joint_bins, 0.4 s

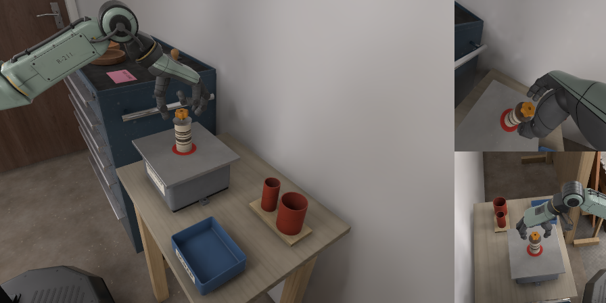R joints -12 8 108 2 -79 -3, 601 137 254, 0 0 -100, 97 26 0, 66, tips 19 13 149, 30 98 150, 8 99 150, -13 48 79. Torso joints 791. Camera 588 -554 593, 17 81 -57, 98 -18 3

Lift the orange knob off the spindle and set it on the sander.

128 128 127 128 129 128 84 128 139 128 128 117 128 128 117 128 128 128 128 128
